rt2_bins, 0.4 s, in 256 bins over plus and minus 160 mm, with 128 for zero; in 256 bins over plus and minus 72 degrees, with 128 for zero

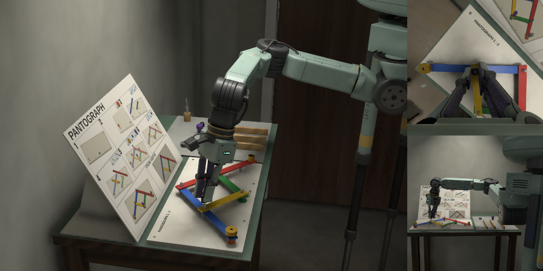R 847 -66 71, 25 -2 -97, -11 -99 0, 14. Base. Camera 1481 759 706, -55 -72 -42, -79 61 0

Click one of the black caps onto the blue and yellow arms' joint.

0 128 128 121 128 128 128 254 128 128 128
